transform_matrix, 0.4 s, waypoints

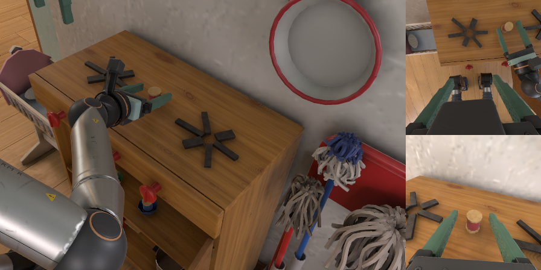R 525 -190 738, 90 21 -39, 24 -97 1, 64. L 408 -47 929, 0 0 -100, 0 -100 0, 80. Camera 58 -686 1283, 57 42 -71, 64 -76 6
right matrix: 0.374 0.239 0.896 0.525 0.104 -0.971 0.215 -0.190 0.921 0.013 -0.388 0.738; gripper: 0.064
left matrix: 1.000 0.002 0.000 0.408 0.002 -1.000 0.000 -0.047 0.000 0.000 -1.000 0.929; gripper: 0.080

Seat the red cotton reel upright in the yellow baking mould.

right matrix: 0.375 0.238 0.896 0.528 0.105 -0.971 0.214 -0.190 0.921 0.013 -0.389 0.736; gripper: 0.024
